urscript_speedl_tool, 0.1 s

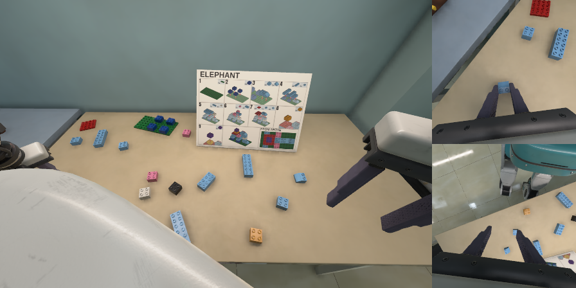R 244 269 102, 0 100 0, -87 0 50, 70. L -575 479 294, -23 94 25, 74 0 67, 31. Base. Head 30 47. Camera 502, 0 73 69, 100 0 0

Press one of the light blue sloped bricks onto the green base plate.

speedl(in_tool([0.000, 0.000, 0.000, 0.00, 0.00, 0.00]), a=5) # right
rq_move(115) # right
speedl(in_tool([0.000, 0.000, 0.000, 0.00, 0.00, 0.00]), a=5) # left
rq_move(255) # left
set_base([0.000, 0.000, 0.00])
set_head([0.00, 0.00])
